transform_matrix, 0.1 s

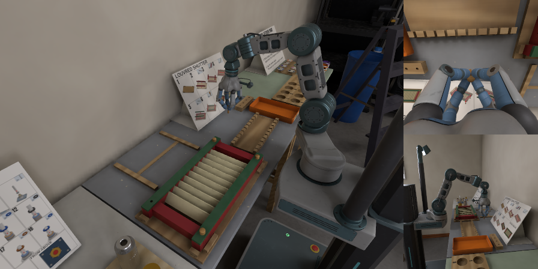R 524 -164 123, 1 -1 -100, 72 69 0, 11, tips 0 -14 156, 15 0 156, 0 16 157, -15 0 157. Base. Camera 84 774 696, 43 -68 -59, -84 -54 1
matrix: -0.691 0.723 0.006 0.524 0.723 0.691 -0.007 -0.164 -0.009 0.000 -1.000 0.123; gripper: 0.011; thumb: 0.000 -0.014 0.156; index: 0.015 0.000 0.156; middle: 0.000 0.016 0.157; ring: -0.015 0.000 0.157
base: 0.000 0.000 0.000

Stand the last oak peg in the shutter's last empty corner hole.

matrix: -0.691 0.723 0.002 0.519 0.723 0.691 0.001 -0.110 -0.001 0.002 -1.000 0.123; gripper: 0.000; thumb: 0.000 0.006 0.143; index: -0.018 0.000 0.133; middle: 0.000 -0.019 0.132; ring: 0.018 0.000 0.133
